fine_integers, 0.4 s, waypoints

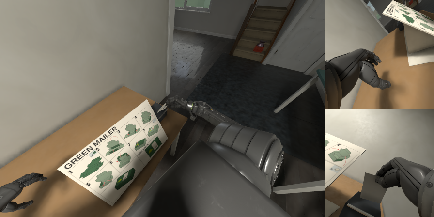R 433 -368 178, 63 57 -53, 57 12 82, 0, tips 12 38 103, 18 44 105, 5 45 105, -8 35 48, -18 35 43. L 436 272 173, 17 -20 -97, -62 74 -26, 58, tips 13 -4 105, 18 -75 105, 3 -75 105, -11 -75 102, -23 -75 92. Base. Head -41 49. Camera 111 -51 663, 50 -43 -75, -65 -76 0
43255,-36757,17836,13564,21410,13591,0,1212,3773,10268,1842,4417,10471,523,4473,10501,-798,3484,4773,-1809,3466,4292,43621,27228,17321,-10339,28452,-3786,5827,1281,-377,10475,1791,-7477,10531,336,-7451,10506,-1073,-7522,10240,-2286,-7543,9154,0,0,0,-7115,8509

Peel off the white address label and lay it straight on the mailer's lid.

43395,-36767,17773,13505,21385,13665,0,1609,5678,9266,1677,3012,9771,365,3274,9801,-849,3562,4695,-1782,3471,4277,43768,27222,17249,-10338,28450,-3788,5803,1224,-343,10391,1789,-7461,10532,313,-7450,10508,-1072,-7510,10241,-2268,-7685,9103,-512,19,-44,-7111,8509
